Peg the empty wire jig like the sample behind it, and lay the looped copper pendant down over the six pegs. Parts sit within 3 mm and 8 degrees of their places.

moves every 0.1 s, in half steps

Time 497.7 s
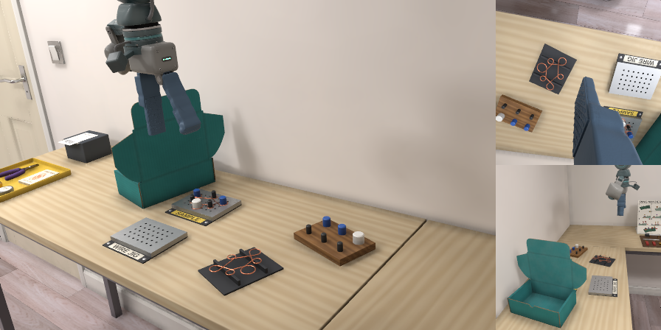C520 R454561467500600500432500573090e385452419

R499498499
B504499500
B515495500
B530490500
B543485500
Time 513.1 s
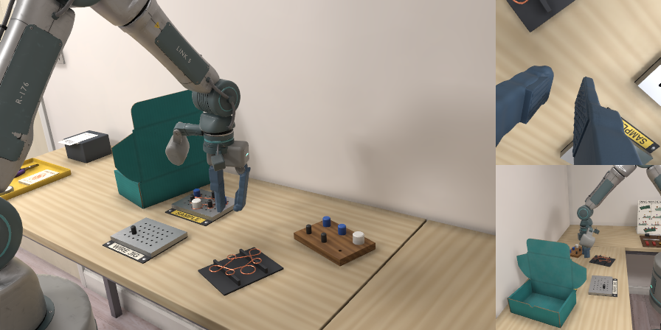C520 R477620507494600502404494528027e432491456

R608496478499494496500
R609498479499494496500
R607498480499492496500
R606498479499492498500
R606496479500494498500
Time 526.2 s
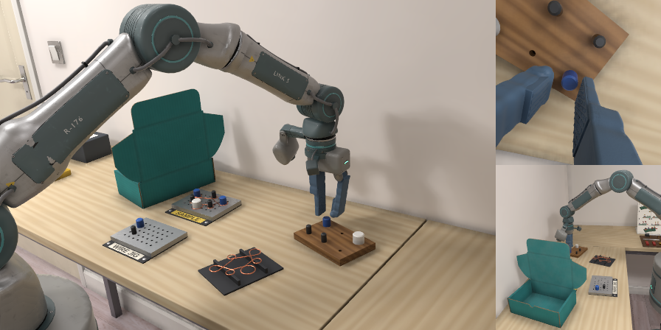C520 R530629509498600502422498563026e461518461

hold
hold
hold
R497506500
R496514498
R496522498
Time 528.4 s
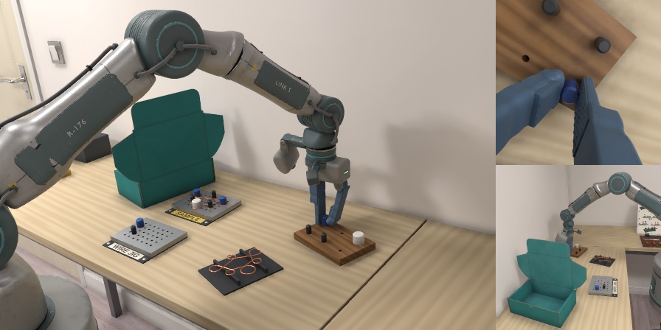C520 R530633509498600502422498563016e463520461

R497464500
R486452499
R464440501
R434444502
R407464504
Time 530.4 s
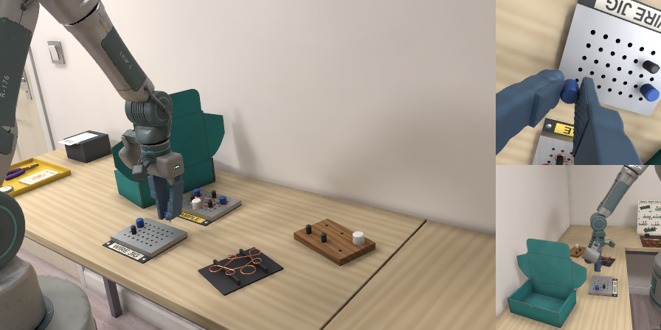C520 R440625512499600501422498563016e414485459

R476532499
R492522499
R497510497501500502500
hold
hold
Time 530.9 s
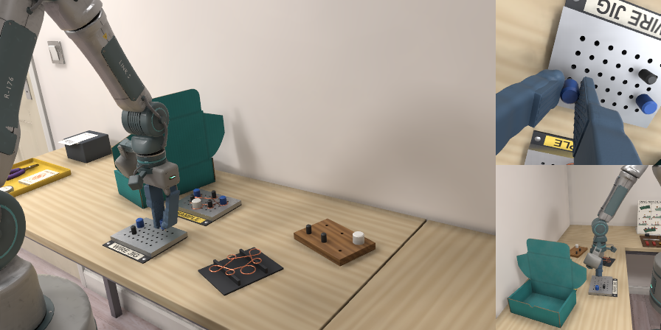C520 R438630512498600502422497563016e415487462

hold
hold
hold
R503498497
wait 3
R499504498
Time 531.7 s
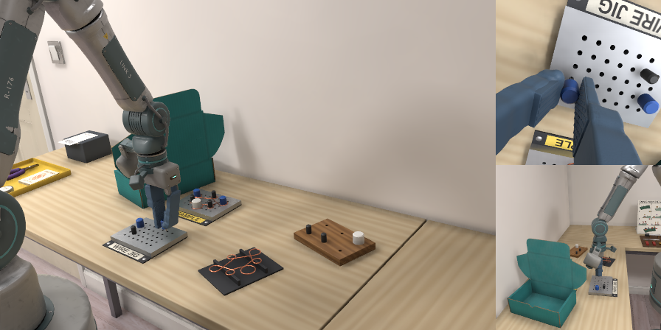C520 R438630512498600501422497563016e415487462

R499510498
R499514498
R499514498
R499512498
R499510498
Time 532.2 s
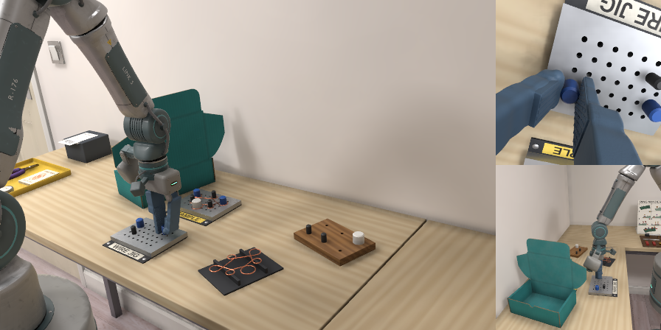C520 R438633512498600501422497563016e416489464

R497508497
R499508496
R500504497
hold
hold
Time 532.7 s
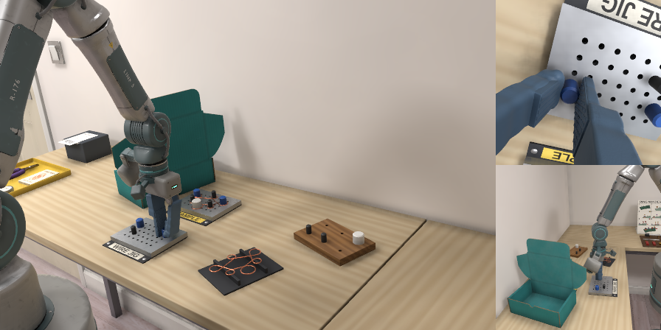C520 R438635512498600501422497563016e417490466

R499498498500500500510
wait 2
R499498498
hold
R499496498
R499488498
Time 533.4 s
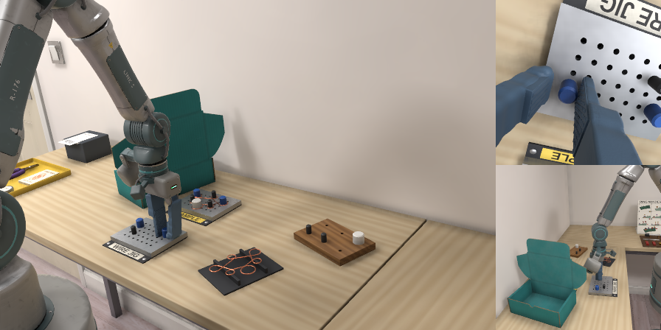C520 R438635512498600501422498563026e416490466

R499478498
R503460497
R511440494
R535434489
R570448481
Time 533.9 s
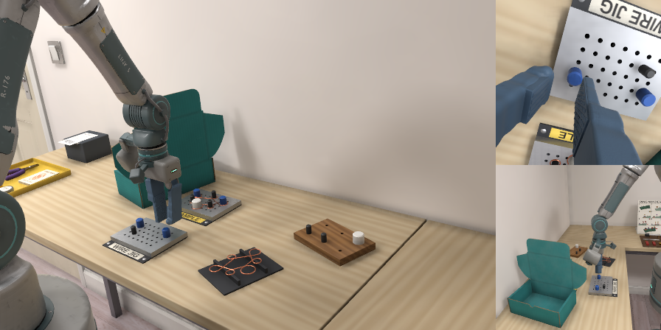C520 R440624511498600502422497563026e414485458

R599468476501500502500
R611486471
R609494469
R609496469500500500500
R611496470
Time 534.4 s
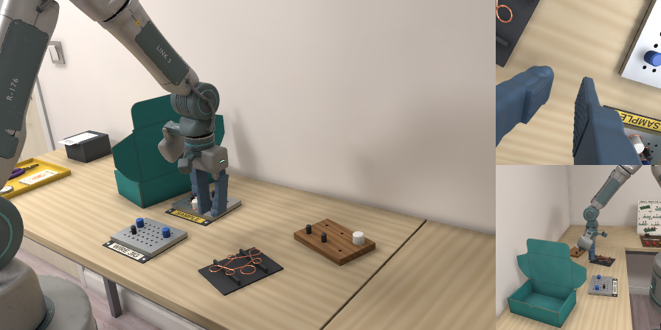C520 R468620505496600503422495563026e426487454

R611498470500500500500
R609498471500500500500
R609496471
R609496471502500499500
R610498473
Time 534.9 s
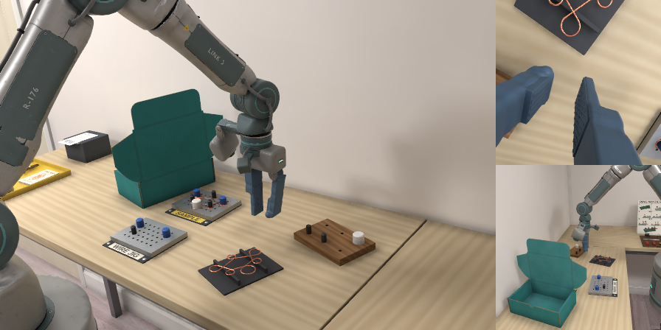C520 R497620497495600504422494562026e442494451

R606500474500502500500
R599504474500502500500
R585514477502500499500
R571528481
R549534487
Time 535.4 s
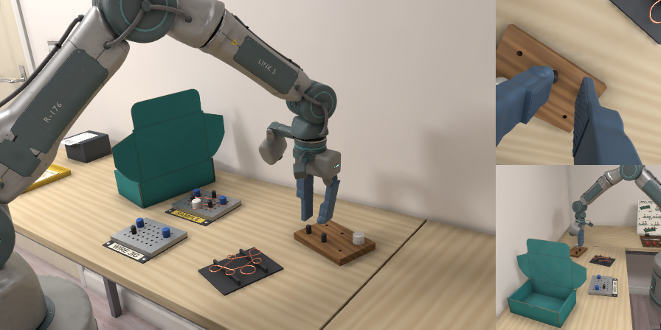C520 R522623491494600505422493563026e457505450

R524534495
R507522499
hold
R497500500
R497498500500500500500
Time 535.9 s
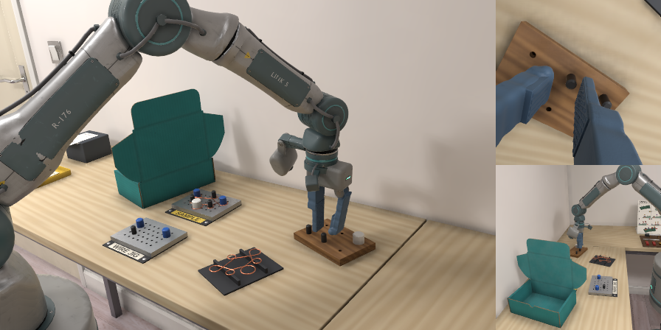C520 R526629490495600505422493563026e460509450

hold
hold
R496504501
R496512501
R496520501
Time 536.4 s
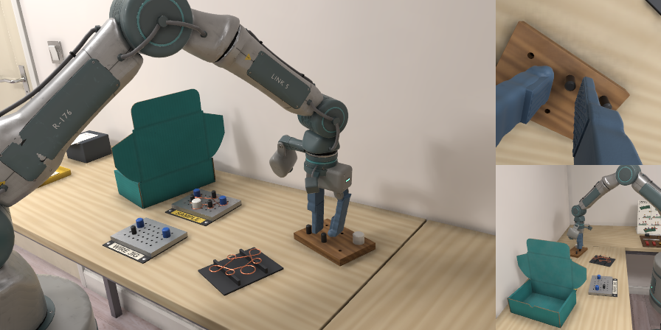C520 R526630491494600504422493563026e461510451

R499524498
R499520498
R500514497
hold
hold
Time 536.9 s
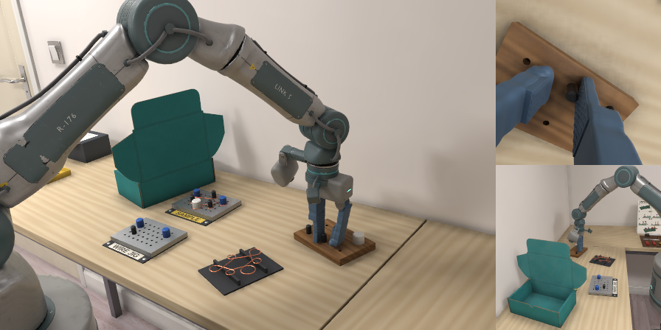C520 R526635490494600504422493563026e463513451

hold
hold
R498498501
R496498501
R494498502
R496496501
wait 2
R497496500500500500474
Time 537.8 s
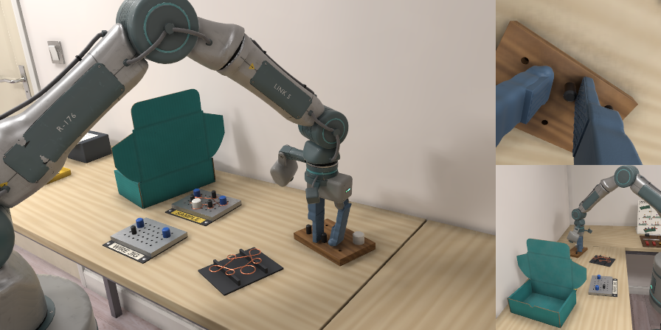C520 R526635491494600504422493563026e462513452

hold
hold
hold
hold
hold
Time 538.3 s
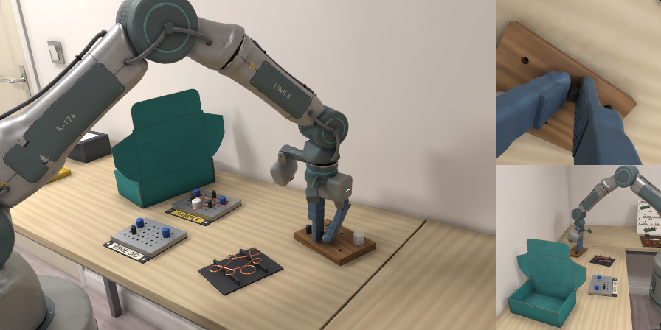C520 R526635491494600504422493563011e462513452

R497494500
R497486500
R497472500
R497460500
R483448504
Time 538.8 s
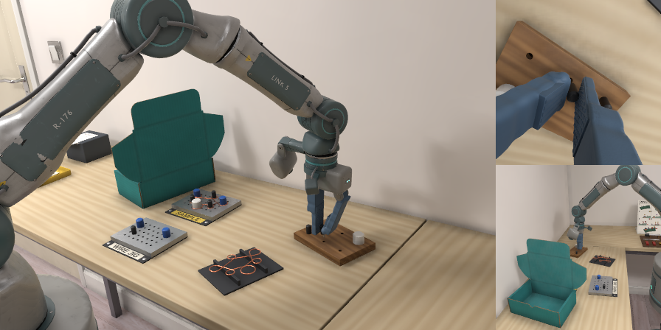C520 R526629491494600505422493563011e461510451

R456440514
R424448526500504500500
R402468534500508500500
R391488537498512501500
R388496537499510501500
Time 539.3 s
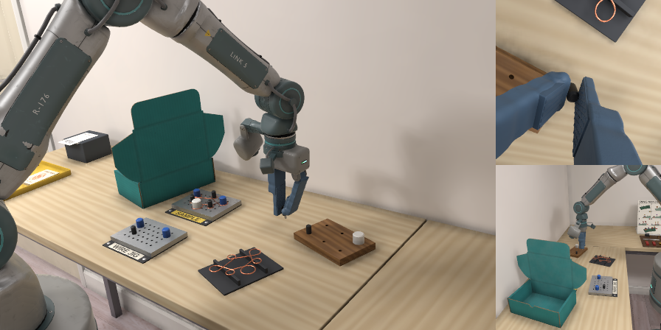C520 R507621497495600504426493567011e447498452

R387498538501508501500
R388496537501508501500
R388496536501510501500
R388498536501510501500
R388498536501508501500
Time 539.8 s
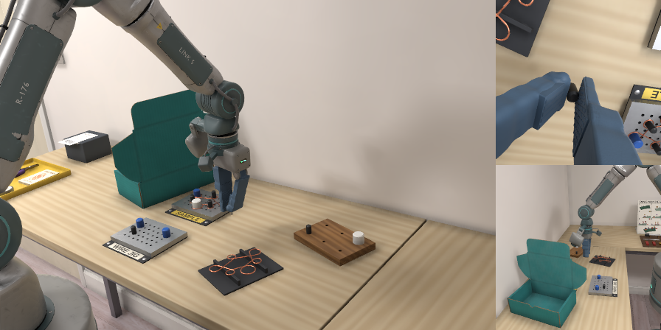C520 R474621508496600505432493573011e432490455

R389498538501508501500
R389498536502508501500
R388498537502508501500
R393498537502510501500
R400502533500512503500
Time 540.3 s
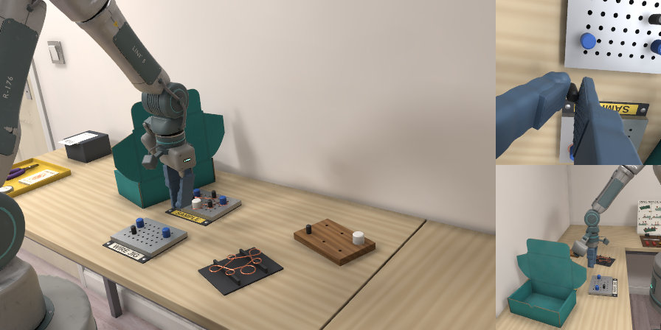C520 R446621518497600505439494579011e417486458

R411514528500510503500
R427528524
R448536515
R473536508
R491524503
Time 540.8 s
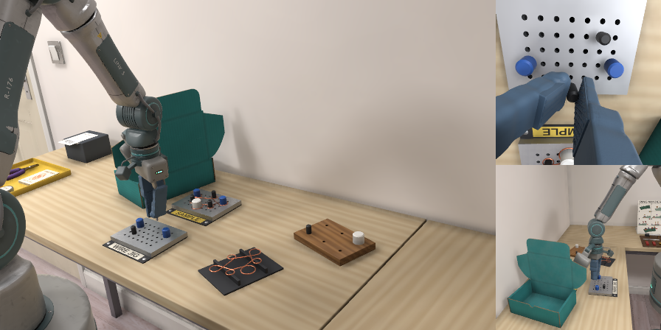C520 R432628523496600505441493581011e412488465

hold
hold
hold
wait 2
R502498497
R503498495
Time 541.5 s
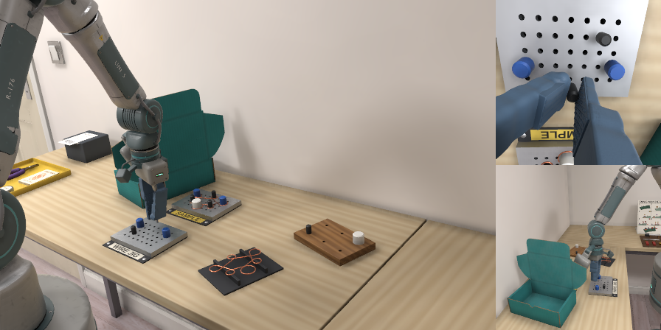C520 R432629523496600506441493581011e412489466

hold
hold
hold
R498504499
R497512501
R497514501
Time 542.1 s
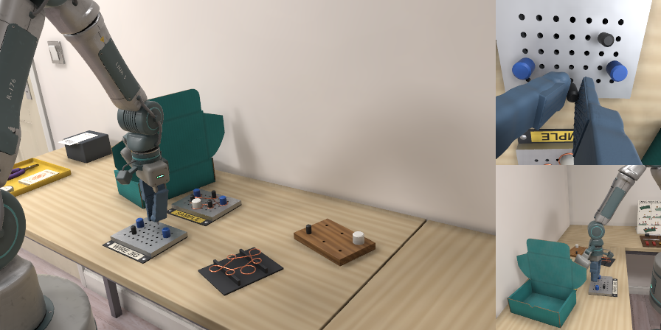C520 R432630523496600506441493581011e413489467

R497514501
R498512499
R501510498
R499510497
R499510497
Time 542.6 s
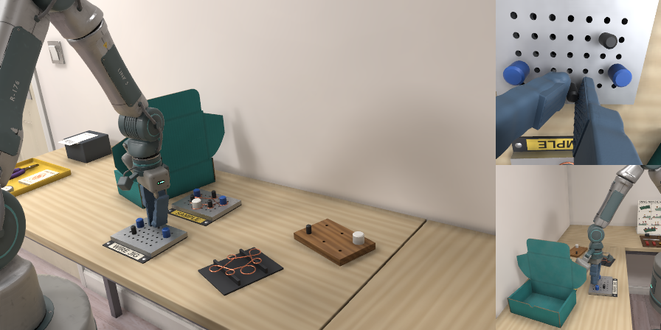C520 R432635523496600506441493581011e414491470

R499504497
R498500499
hold
hold
R498500499500500500510
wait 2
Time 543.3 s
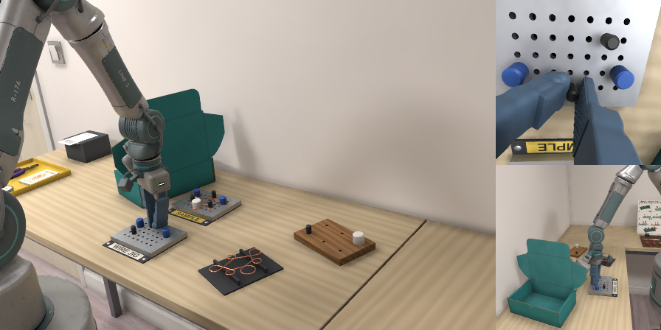C520 R432635523496600506441493581017e414492470

hold
hold
R498496499
R498488499
R501476498
R505460496
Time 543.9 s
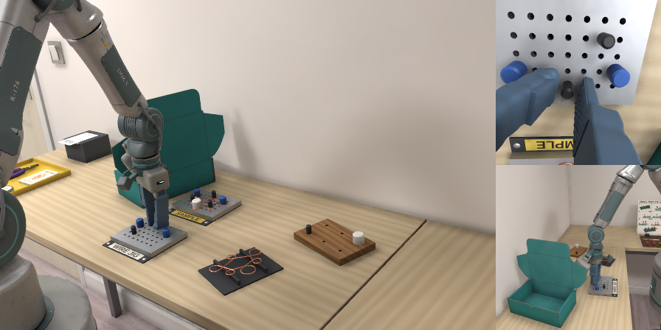C520 R431634523496600506441493581021e413491469

R511440495
R533434491
R568448481
R598470473
R610484470
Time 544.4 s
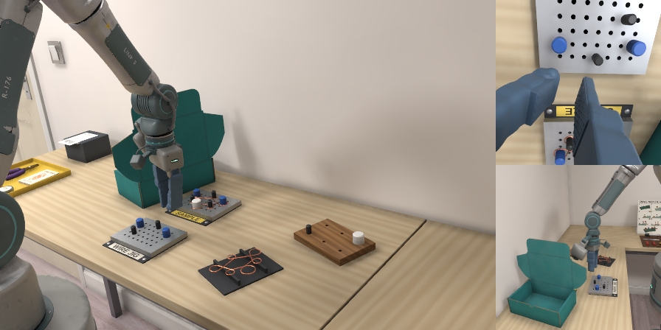C520 R441621521496600506441493581021e416486460

R611492469
R610496470
R610498470
R610498470
R611496469
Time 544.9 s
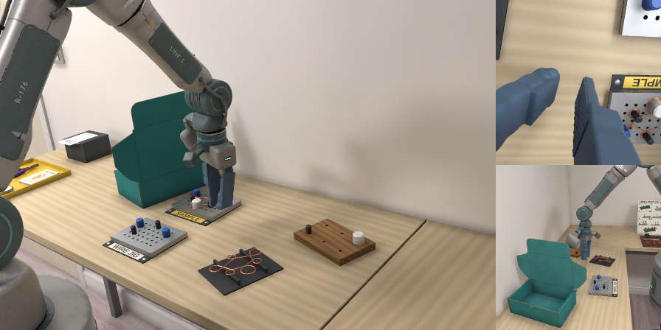C520 R473620513495600506441492581021e430490457

R611496471
R610498470
R610498470
R607500471
R600502474
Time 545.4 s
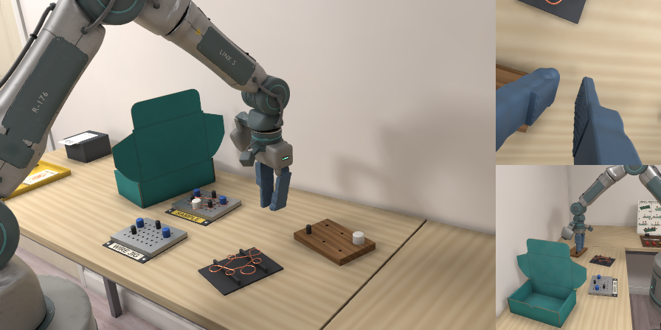C520 R503620506495600506441492581021e445498455

R586514476
R570528482
R549536488
R525534495
R507522497
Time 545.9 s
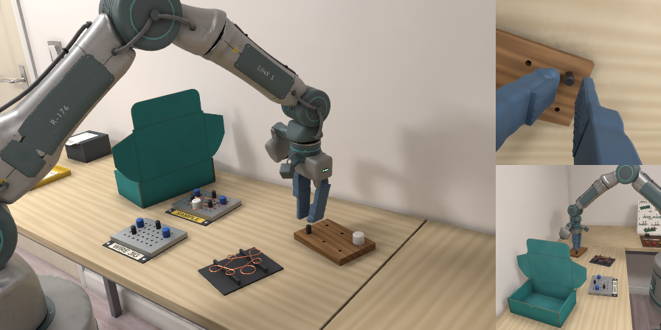C520 R520627502495600506441492581021e456508455

hold
hold
R497498501
hold
hold
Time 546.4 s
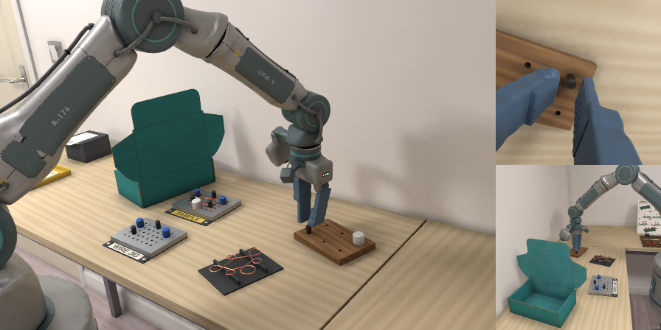C520 R520629502496600506441493581021e457509455

hold
R496496502
hold
hold
R497498498
hold
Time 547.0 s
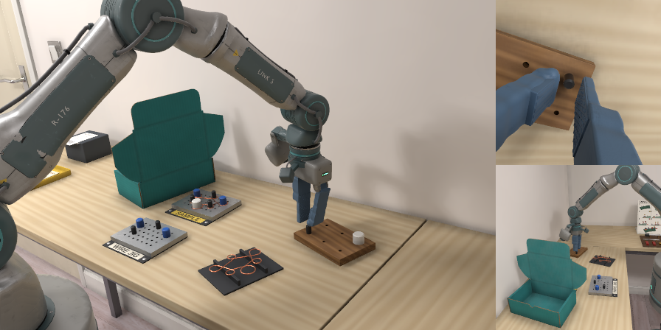C520 R519629502496600506441493581021e457509456

R498498499
R498506499
R498514499
R497520498
R498522499
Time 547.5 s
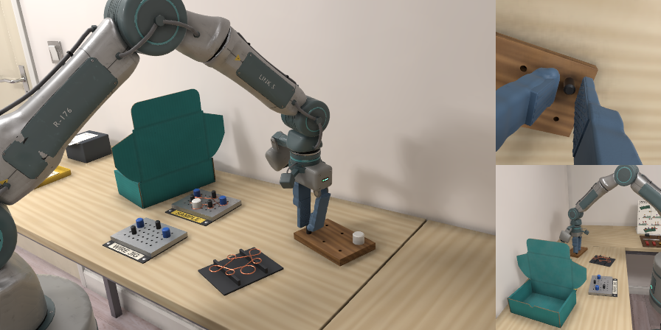C520 R519632501496600506441493581021e458510456

R498518499
R499512497
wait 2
R497498501
hold
R498498499500500500480
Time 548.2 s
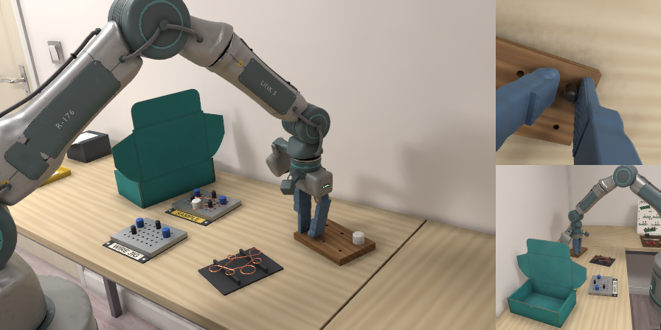C520 R519635501496600506441493581021e459512457

hold
hold
hold
hold
hold
R497496501
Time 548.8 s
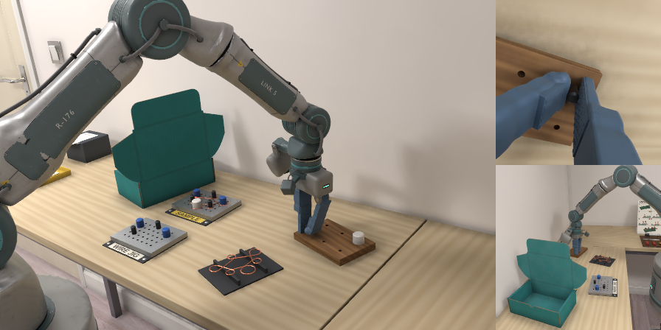C520 R519635501496600506441493581010e459512457

R497490501
R497480501
R498470499
R496460499
R477446501
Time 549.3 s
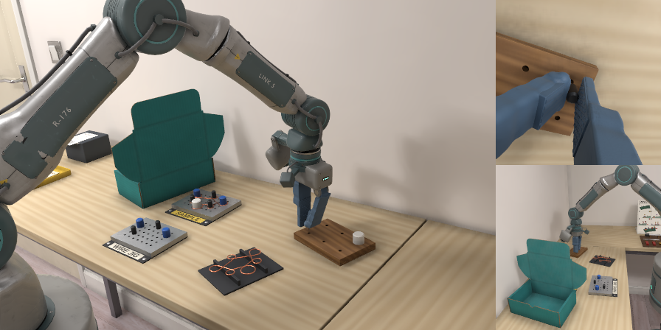C520 R519631501496600506441493581010e457509456

R452440503
R423452506
R403474507
R392490509
R391496508
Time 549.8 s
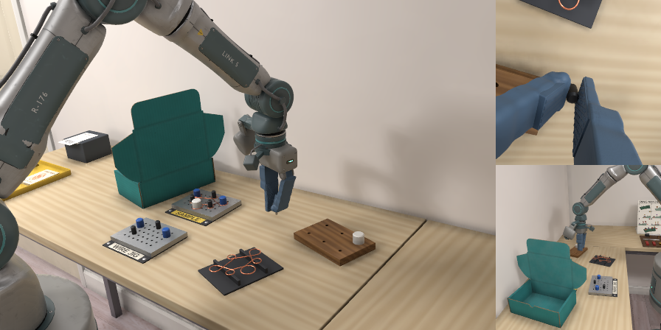C520 R499621503496600506441493581010e443496454

R391498508
R391498508
R391498508
R391498508
R391498508
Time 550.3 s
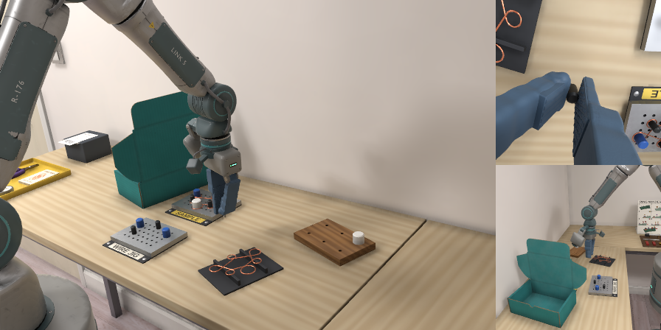C520 R471621505496600506441493581010e428487453

R391498508
R391496508
R392498506
R399504506
R409510506
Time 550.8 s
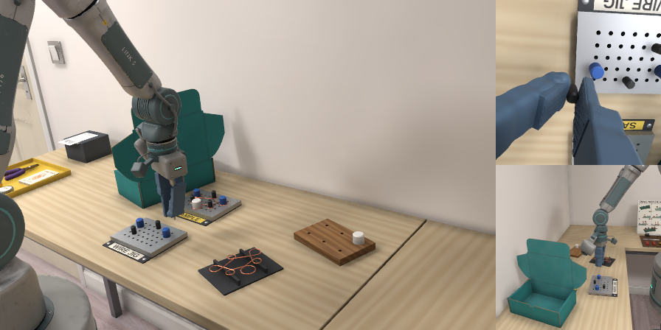C520 R443621507496600505441494581010e414482453

R423522506
R440534503
R466536501
R486528500
R497514498
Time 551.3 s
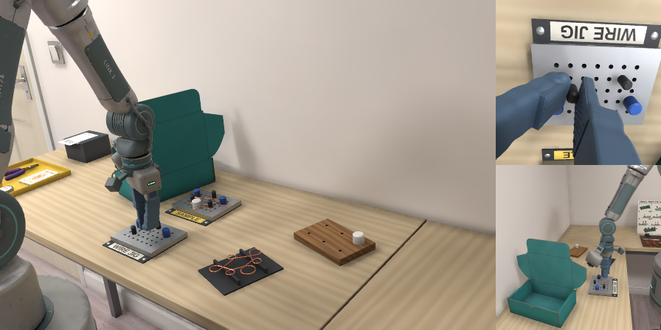C520 R430629508496600505442493581010e411484458

hold
hold
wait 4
R502498497
hold
hold
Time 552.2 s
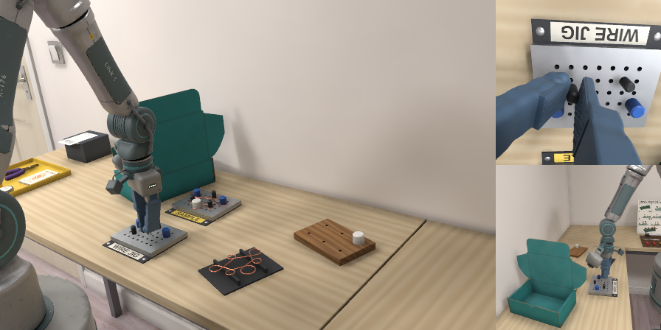C520 R430630508496600506441493581010e412484459

hold
R498504499
R498512499
R498516499
R498514499
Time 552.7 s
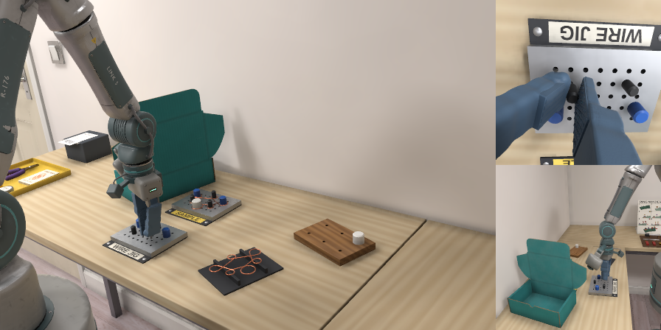C520 R430632508496600505441493581010e412486461

R498510499
R499510497
R501510498
R498512499
R500504500
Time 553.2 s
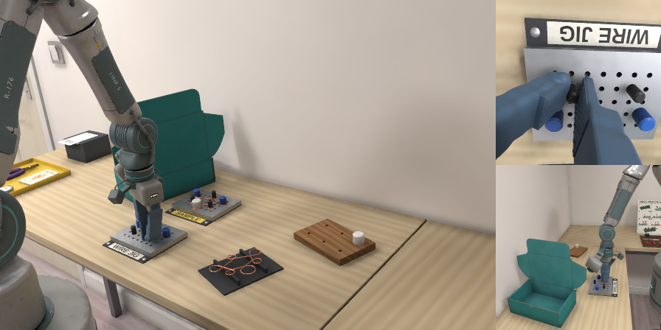C520 R430635508496600505442493581010e413487463

hold
R498498499
hold
R498498499500500500522
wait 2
R498498499
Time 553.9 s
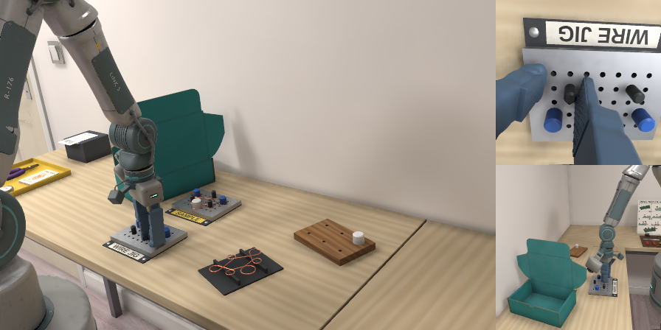C520 R430636508496600505442493581033e413487463

hold
hold
R499494497
R499482497
R501470498
R507448497
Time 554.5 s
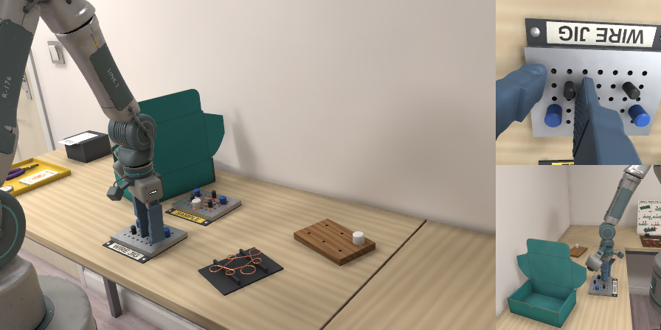C520 R430633508496600505441493581033e412486461

R518436495
R552440487
R587458482498500499500
R608478479
R614490479
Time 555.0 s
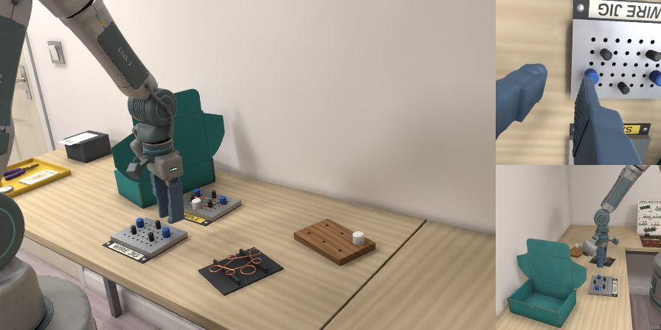C520 R446621506496600505441493581033e416482452

R615496477497500498500
R612498477
R612498478498500496500
R614498477
R612498478498500496500
